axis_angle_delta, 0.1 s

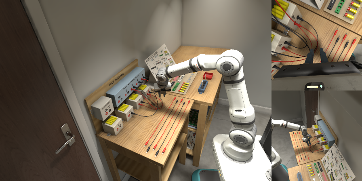R 489 -301 112, 5 -34 -94, -99 -16 0, 21. Base. Camera 454 681 821, 18 -81 -55, -98 -14 -12

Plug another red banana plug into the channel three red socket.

position: -3.3 -3.0 -1.2; rotation: 0.00 -0.01 -1.00 10.1
base: 0.0 0.0 0.0
